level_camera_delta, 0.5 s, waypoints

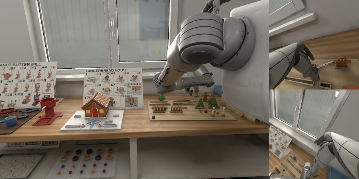R 389 -114 922, -31 94 13, -20 -19 96, 104, tips 9 -10 133, 25 112 135, 7 113 135, -11 113 131. L 419 376 1101, 20 98 8, 43 -1 -90, 17, tips 16 -26 122, 18 -73 123, 7 -47 80, -11 -44 71. Base. Camera 1281, -1 27 96, 100 2 0

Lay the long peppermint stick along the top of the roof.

R500500500500500500500 L502520501501500496499t500499500i500499500m500500501r500500501 B500500500
